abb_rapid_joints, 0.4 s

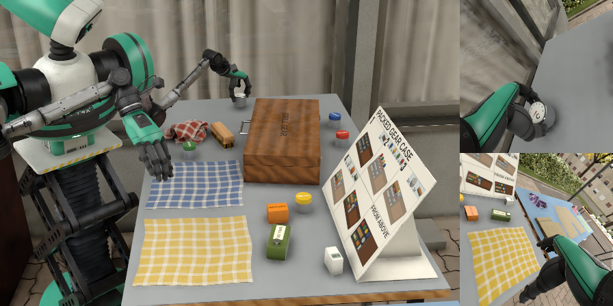R joints 100 26 -77 111 -120 97 -101, 483 7 1045, 0 0 -100, 100 0 0, 96, tips 15 -12 123, 21 106 124, 4 106 125, -13 107 122, -28 104 102. L joints -17 16 101 103 24 -79 2, -55 745 866, 0 8 -100, -1 -100 -8, 45, tips 15 -14 124, 23 -73 125, 6 -73 125, -10 -43 56, -22 -42 51. Torso joints 235. Base. Camera 1546 -617 1702, -69 56 -46, 64 77 -3
T_ROB_R: MoveAbsJ [99.8,26.4,-77.4,110.8,-120.5,96.7,-101.0], vmax, fine, tool0;
T_ROB_R: g_MoveTo 96.0;
T_ROB_R: Set_thumb [14.9,-12.0,123.1];
T_ROB_R: Set_index [21.1,105.6,124.2];
T_ROB_R: Set_middle [3.9,106.3,125.3];
T_ROB_R: Set_ring [-12.5,106.7,121.6];
T_ROB_R: Set_little [-28.2,104.3,102.2];
T_ROB_L: MoveAbsJ [-17.2,16.0,100.8,103.0,23.8,-79.4,1.9], vmax, fine, tool0;
T_ROB_L: g_MoveTo 44.6;
T_ROB_L: Set_thumb [14.9,-13.7,124.1];
T_ROB_L: Set_index [23.3,-73.3,125.3];
T_ROB_L: Set_middle [6.3,-73.1,124.9];
T_ROB_L: Set_ring [-10.1,-43.3,55.7];
T_ROB_L: Set_little [-22.0,-42.0,50.9];
Set_torso [234.7];
Set_base [0.0,0.0,0.0];

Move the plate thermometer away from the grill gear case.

T_ROB_R: MoveAbsJ [99.8,26.5,-77.4,110.9,-120.5,96.7,-101.0], vmax, fine, tool0;
T_ROB_L: MoveAbsJ [-16.7,15.3,100.2,102.2,23.5,-77.8,1.6], vmax, fine, tool0;
T_ROB_L: g_MoveTo 29.9;
T_ROB_L: Set_thumb [15.8,-31.4,121.7];
T_ROB_L: Set_index [22.7,-63.1,123.4];
T_ROB_L: Set_middle [6.1,-65.0,123.1];
T_ROB_L: Set_ring [-10.2,-43.5,55.5];
T_ROB_L: Set_little [-21.6,-42.0,50.8];
Set_base [-0.1,0.0,0.0];
